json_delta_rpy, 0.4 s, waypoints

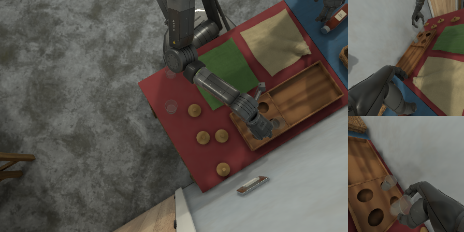R 561 -306 907, -1 0 -100, 96 27 -1, 43, tips 15 18 124, 24 75 125, 6 76 125, -10 43 55, -22 41 51. L 375 183 977, 0 0 -100, -79 61 0, 68, tips 15 -6 124, 24 -88 125, 6 -88 125, -10 -40 67, -21 -39 60. Base. Camera 454 -646 2057, -12 11 -99, 66 75 0

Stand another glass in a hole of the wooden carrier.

{"right": {"position": {"x": 33.3, "y": 10.7, "z": -12.0}, "rotation": {"roll": 0.2, "pitch": -0.6, "yaw": -0.7}, "grip": 0.29, "thumb": {"thumb_x": 1.0, "thumb_y": 19.0, "thumb_z": -3.4}, "index": {"index_x": -1.1, "index_y": -9.4, "index_z": -1.4}, "middle": {"middle_x": -0.2, "middle_y": -9.5, "middle_z": -2.4}, "ring": {"ring_x": -0.1, "ring_y": 0.3, "ring_z": -0.2}, "little": {"little_x": 0.6, "little_y": -0.5, "little_z": 0.4}}, "left": {"position": {"x": -0.7, "y": -0.3, "z": 0.2}, "rotation": {"roll": -0.3, "pitch": -0.2, "yaw": 0.1}, "thumb": {"thumb_x": 0.1, "thumb_y": 0.1, "thumb_z": 0.0}, "index": {"index_x": 0.4, "index_y": -0.3, "index_z": 0.0}, "middle": {"middle_x": -0.3, "middle_y": 0.3, "middle_z": 0.0}, "ring": {"ring_x": -0.1, "ring_y": -0.1, "ring_z": -0.4}, "little": {"little_x": 0.5, "little_y": 0.8, "little_z": -0.1}}, "base": {"forward": -0.3, "left": -0.2, "turn_left": 0.0}}
